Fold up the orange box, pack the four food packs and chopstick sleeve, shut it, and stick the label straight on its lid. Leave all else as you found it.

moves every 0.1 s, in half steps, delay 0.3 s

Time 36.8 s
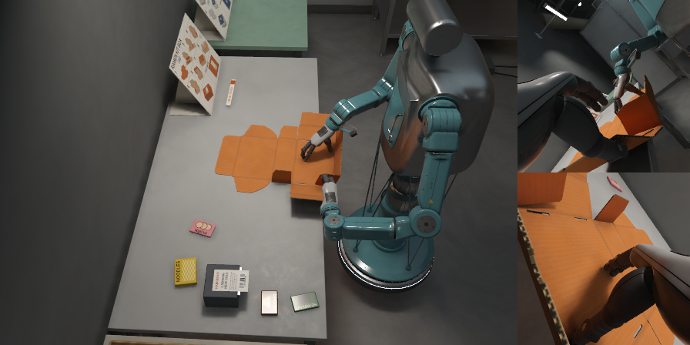C550 R553869587498600501408499461096t515488623i521606624m504606625e629831645 L554844522496575567505567426065t515494625i521414625m504414625e622813462

L506470575487500499500e467492503
L505478570487500499500t500497501
L504484553488500500500
L501492527
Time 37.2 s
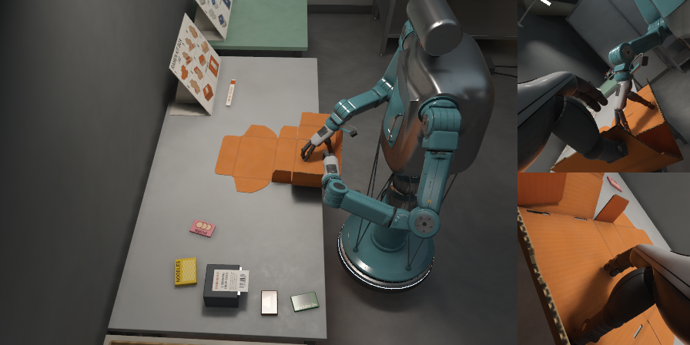C550 R553869587498600501408499461096t515488623i521606624m504606625e629831645 L556833538496583556506556417064t515493624i521414625m504414625e619810460

L498502496
L490512465
Rm500491503 L483518441
L477524428
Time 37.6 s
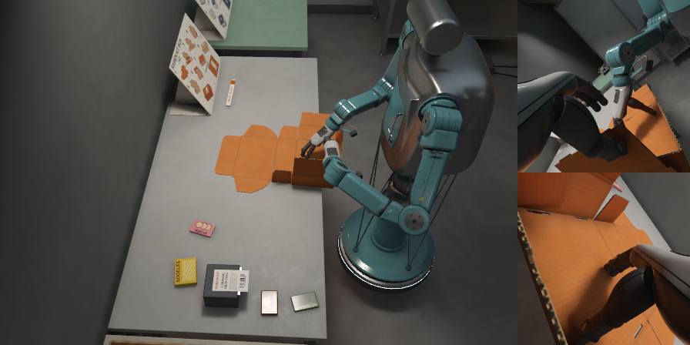C550 R553869587498600501408499461096t515488623i521606624m504606625e629831645 L557830549497587549506549413063t515492624i521414625m504414625e613809462

Rm500492503 L470530426t499500500
L460534429
L451534435498500499500
L445532438496500500500t500501500
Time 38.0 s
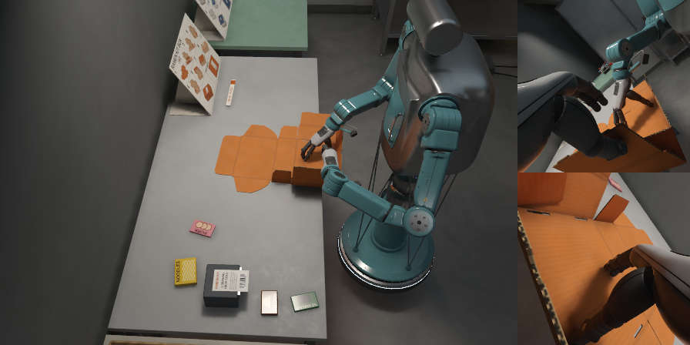C550 R553869587498600501408499461096t515488623i521606624m504606625e629831645 L554833538496587550506550414062t515491625i521414625m504414625e615807459

L444524442491500499500
L451514451488500500500
L462506466489500498500
L479502484
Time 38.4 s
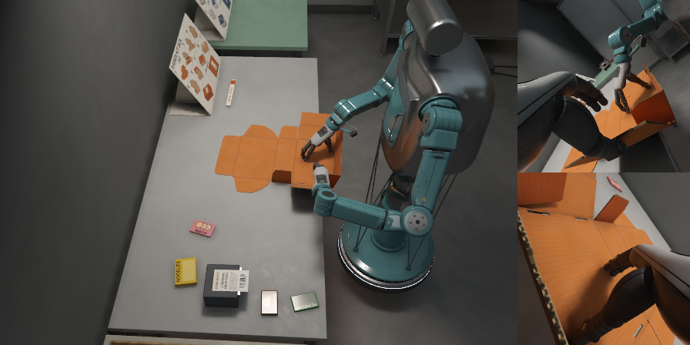C550 R553869587498600501408499461096t515488623i521606624m504606625e629831645 L545840524497587549506549413063t515492625i521414625m504414625e612807460

hold
hold
Rm500492503
hold
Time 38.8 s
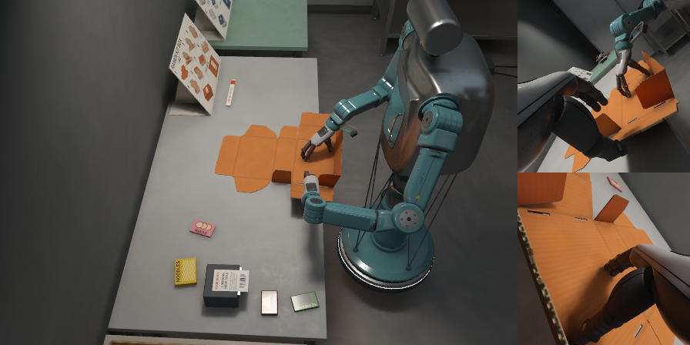C550 R553869587498600501408499461096t515488623i521606624m504606625e629831645 L538841516498590544506544411063t515492625i521414625m504414625e605805461

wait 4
R505512503503500492500t500508501i500492501m500493501 L501486510487492499500t500505500i500495500m500495500
R502492501501498498500t500514501i500486501m500489500 L500470522472486496500t500511500i500490500m500490500
R496466507500494500500t500515501i500486501m500487500 L503460528467484495500t500515499i500485500m500485500
R492446516498490499500t500513500i500488500m500490499 L505460529467484495500t501515498m500485500
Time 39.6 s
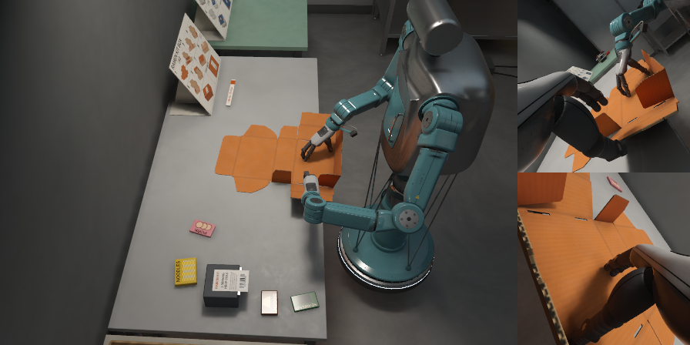C550 R553869587498600501408499461096t515488623i521605624m504606625e629831645 L538841516497590543507543410063t515492625i522414625m504414625e606805461

R486456536497478501500t500512500i500488500m500489500 L508468536470480495500i500492499
R481476555496468502500t500513500i500489500m500488500 L509474544476476494500i500496499m500495500
R479486565495462504500t500512500i500489500m500488500 L512486558483470494500t500502500
R480488568493462503500t500504500i500495500m500488500 L514496566487466494500
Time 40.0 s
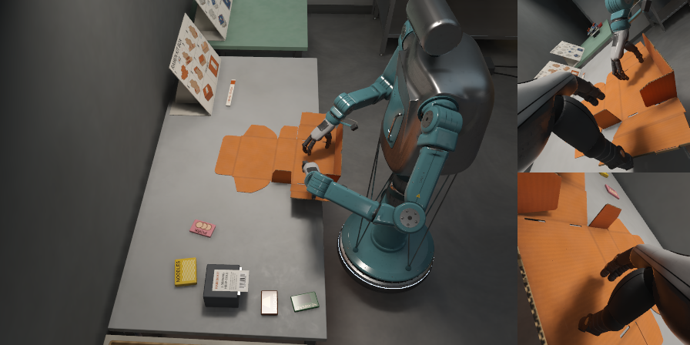C550 R552862590497600500410497456069t515506624i521587626m504592625e628830648 L539834521497598520519520404096t515509624i522398625m504397625e605800456

R479488570492462505500t500502500i500496500m500495500 L515502572491464496500
R475488572489464510500t500502500m500495500 L515504572493464496500
R472488577482470512500t501513498i500490498m500497499 L516506575495464497500
R467486581477476516500t500501500i500499500m500498500 L515508576495462497500
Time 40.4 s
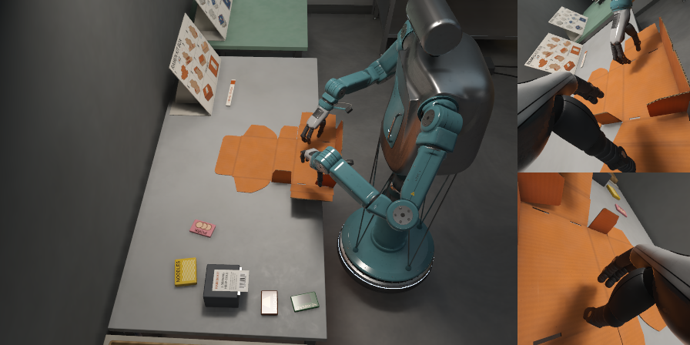C550 R548859603494600495425493434045t515517624i521576626m504577625e623823665 L541831533498600506540506409096t515512623i522394624m504394625e601799458

R464486581473482520500t500499500 L514516581497462498500
R464488577470486521500 L517528585497464501500
R466492566469490523500 L517544585499468502500
R470494554469494523500 L515558584501472503500
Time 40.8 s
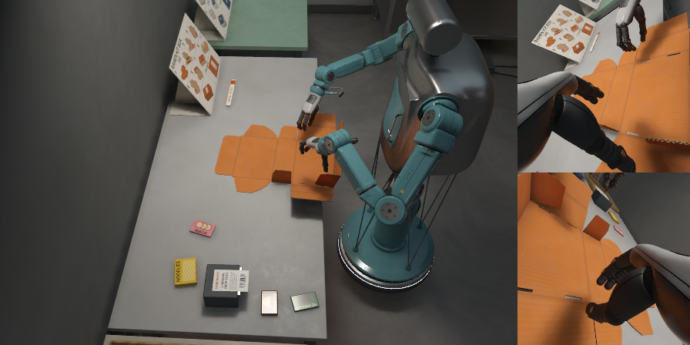C550 R541856619486597481442476422035t515523624i521571625m504574625e622812682 L545833549500600502563501422096t515512623i522394624m504394625e596807469

R475498543467496522500 L511572571502478501500
R477502535467498522500 L510586554502484501500
R479504529467500522500 L505596529
R481504526470500521500 L502600511
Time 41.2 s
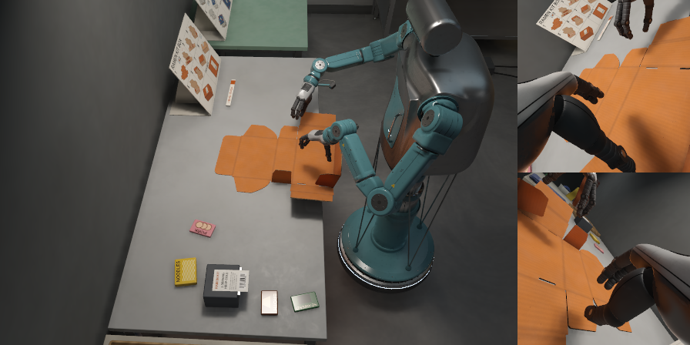C550 R534854631473587459452451427039t515520624i521574625m504574625e624811684 L548843566499600501579501438096t515512623i522394624m504394625e596818486

R487502516481500514500 L500588500
L502568497
L504548493498500499500
R500500500 L508534491495500497500
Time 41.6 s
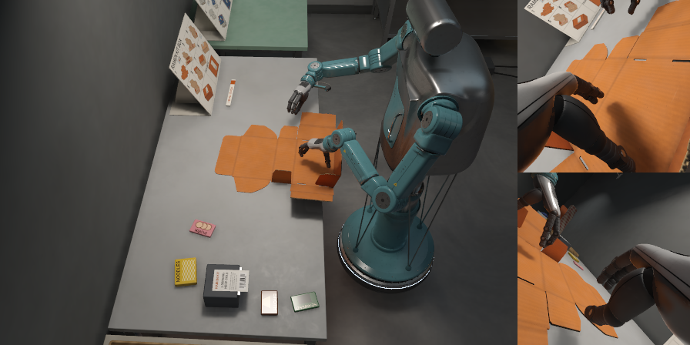C550 R529853637462570440462429441039t515520624i521574625m504574625e622817675 L549862572499600501582501443096t515512623i522394624m504394625e602824493

L510528488493500493500
L515534484490500489500
L514534485490500489500
Lt500502499m499505503
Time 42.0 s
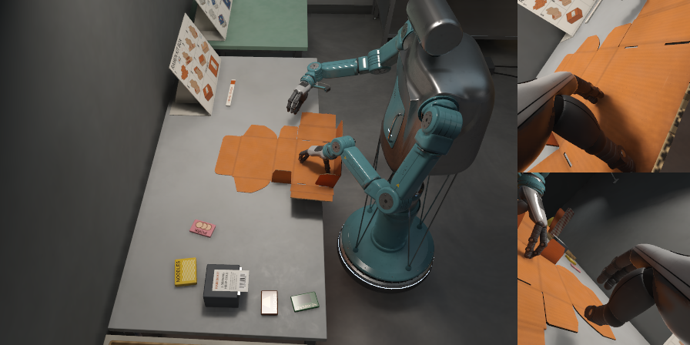C550 R529853637461569440462428442039t515520624i521574625m504574625e621818674 L549870571498600501582502442096t515512623i522394624m504392624e605825494

Lt500503499i499501500
Lt500504499m499507504
Lt500504499m500509504
L509532487492498487500t500505498
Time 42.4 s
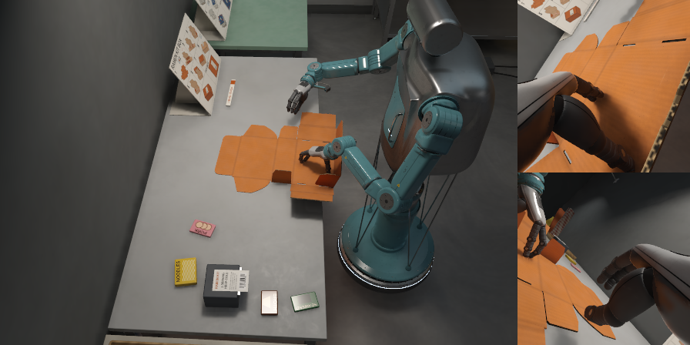C550 R529853637461570440462428441039t515520624i521574625m504574625e621818674 L550870571499600499582501442096t515510624i522394624m504389623e606825493

Lm500510504
R496502500 L508534488m499512504
L508534488492500487500t500503499m499513504
Lm499514504
Lt500501500m499515505
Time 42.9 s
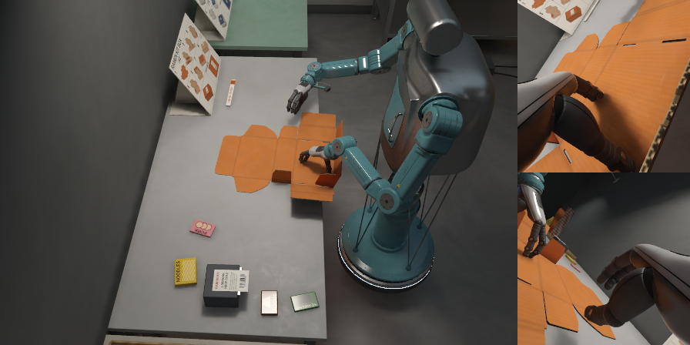C550 R529853637461570440462428441039t515520624i521574625m504574625e621818674 L550870571499600499582501443096t515513623i521394624m505388624e606825493

L508532488m499516505
Lt500499499m499517504
Lt500499500m499518504
Lt500498500
Lt501497501m499519504
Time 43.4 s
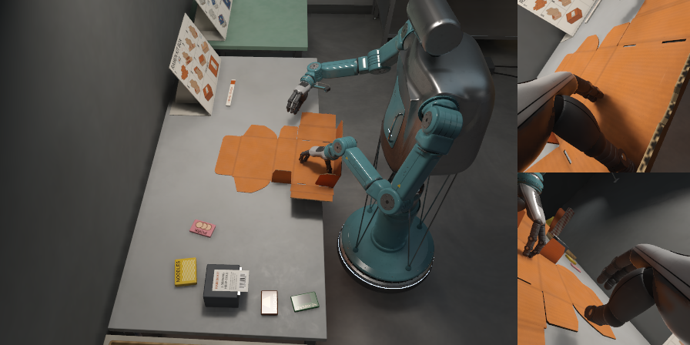C550 R529853637461570440462428441039t515520624i521574625m504574625e620818673 L550870571498600500582502442096t515514622i521395624m504389624e606825493

Lt501495501m500520503
Lt501494502
Lt501494502m500521503
Lt501493502m500522503
Lt501493502m499522503
Lt501493502m499523503
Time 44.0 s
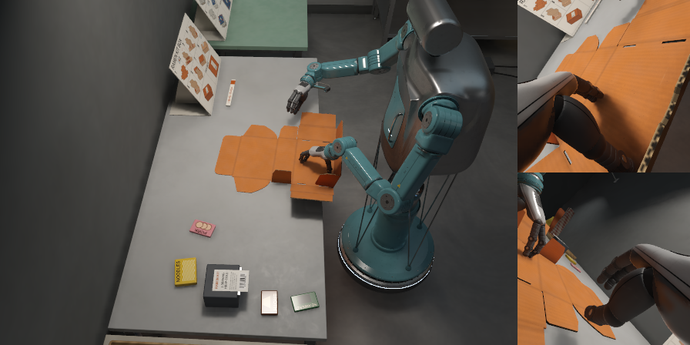C550 R529853637461570440462428441039t515520624i521574625m504574625e620818673 L550870571498600500582502442096t515512622i521395624m504390625e606825493

Lt501493501m499524503
Lt500494501
Lt500496500m500525503
Lt500498500m500526503
hold
Lm500527503
Lm500527503
